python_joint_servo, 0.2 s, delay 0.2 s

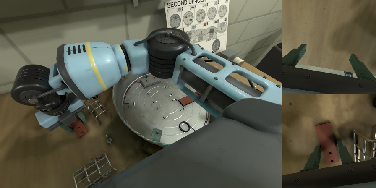R joints 119 -3 -95 82 -90 85 -113, 453 102 14, 1 1 -100, 33 -94 0, 41. L joints 42 100 3 128 108 -96 38, 342 412 149, 0 -1 -100, 0 -100 1, 110. Torso joints 378. Base. Head -26 52. Camera 193 -33 413, 56 -27 -78, -43 -90 0
right.servo_j([2.080, -0.060, -1.651, 1.440, -1.568, 1.485, -1.975])
right.gripper.move(0.041)
left.servo_j([0.732, 1.747, 0.058, 2.233, 1.891, -1.678, 0.667])
left.gripper.move(0.110)
torso.move(0.378)
base.move(0.000, 0.000, 0.000)
head.move(-0.449, 0.902)

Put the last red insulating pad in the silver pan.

right.servo_j([2.095, -0.052, -1.639, 1.451, -1.556, 1.498, -1.965])
right.gripper.move(0.001)
head.move(-0.447, 0.902)
